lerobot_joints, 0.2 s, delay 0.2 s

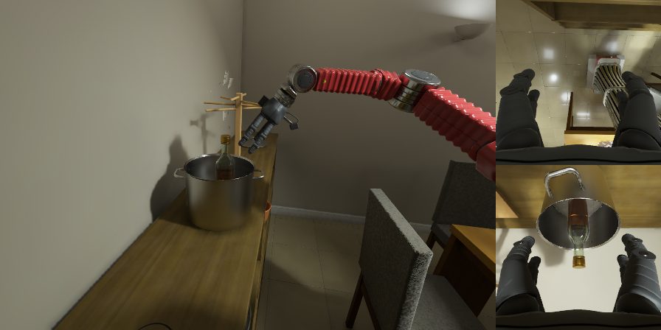R joints -36 120 41 85 -76 57 105, 625 -479 290, 58 2 -81, -4 100 0, 126, tips 19 -74 146, 18 74 147, -18 74 146, -18 -74 146. L joints 76 71 -55 116 -85 110 -46, 407 379 180, 0 0 -100, 0 -100 0, 126, tips 18 74 147, 18 -74 147, -18 -74 147, -18 74 147. Torso joints 493. Camera 523 221 485, 14 -92 -37, -99 -16 4
{"right_j1.pos": -35.6, "right_j2.pos": 119.7, "right_j3.pos": 41.2, "right_j4.pos": 85.3, "right_j5.pos": -75.6, "right_j6.pos": 56.9, "right_j7.pos": 105.2, "right_grip.pos": 100, "right_thumb_x.pos": 18.5, "right_thumb_y.pos": -74.3, "right_thumb_z.pos": 146.5, "right_index_x.pos": 18.4, "right_index_y.pos": 74.0, "right_index_z.pos": 146.8, "right_middle_x.pos": -18.4, "right_middle_y.pos": 74.1, "right_middle_z.pos": 146.4, "right_ring_x.pos": -18.4, "right_ring_y.pos": -73.8, "right_ring_z.pos": 146.4, "left_j1.pos": 76.4, "left_j2.pos": 71.3, "left_j3.pos": -55.3, "left_j4.pos": 116.0, "left_j5.pos": -85.4, "left_j6.pos": 110.2, "left_j7.pos": -46.0, "left_grip.pos": 100, "left_thumb_x.pos": 18.4, "left_thumb_y.pos": 74.0, "left_thumb_z.pos": 146.6, "left_index_x.pos": 18.4, "left_index_y.pos": -74.1, "left_index_z.pos": 146.5, "left_middle_x.pos": -18.4, "left_middle_y.pos": -74.1, "left_middle_z.pos": 146.5, "left_ring_x.pos": -18.4, "left_ring_y.pos": 74.1, "left_ring_z.pos": 146.5, "t1.pos": 493.3}

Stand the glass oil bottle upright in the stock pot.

{"right_j1.pos": -28.1, "right_j2.pos": 116.5, "right_j3.pos": 40.1, "right_j4.pos": 89.6, "right_j5.pos": -76.3, "right_j6.pos": 62.6, "right_j7.pos": 106.2, "right_grip.pos": 100, "right_thumb_x.pos": 18.5, "right_thumb_y.pos": -74.2, "right_thumb_z.pos": 146.5, "right_index_x.pos": 18.4, "right_index_y.pos": 73.1, "right_index_z.pos": 146.9, "right_middle_x.pos": -18.4, "right_middle_y.pos": 74.0, "right_middle_z.pos": 146.5, "right_ring_x.pos": -18.4, "right_ring_y.pos": -73.7, "right_ring_z.pos": 146.5, "left_j1.pos": 76.4, "left_j2.pos": 71.3, "left_j3.pos": -55.3, "left_j4.pos": 116.0, "left_j5.pos": -85.4, "left_j6.pos": 110.2, "left_j7.pos": -45.9, "left_grip.pos": 100, "left_thumb_x.pos": 18.4, "left_thumb_y.pos": 74.0, "left_thumb_z.pos": 146.6, "left_index_x.pos": 18.4, "left_index_y.pos": -74.1, "left_index_z.pos": 146.5, "left_middle_x.pos": -18.4, "left_middle_y.pos": -74.1, "left_middle_z.pos": 146.5, "left_ring_x.pos": -18.4, "left_ring_y.pos": 74.1, "left_ring_z.pos": 146.5, "t1.pos": 493.3}
